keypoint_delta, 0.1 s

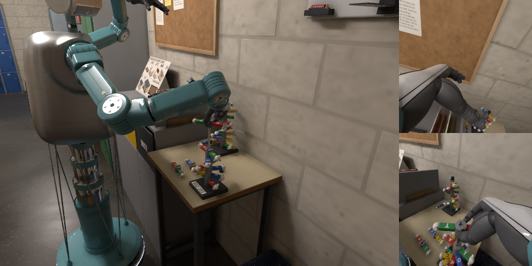R 42 311 855, -36 85 39, 72 -1 70, 13, tips 16 27 124, 15 65 125, 6 45 65. L -197 -72 1353, 65 55 -53, -61 -4 -79, 96, tips 15 12 123, 21 -106 124, 4 -106 125. Base. Camera 595, 0 38 92, 100 0 0

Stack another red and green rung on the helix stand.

R500533500509500509491501491t501507498i501492498m500500500 L500500500 B500500500
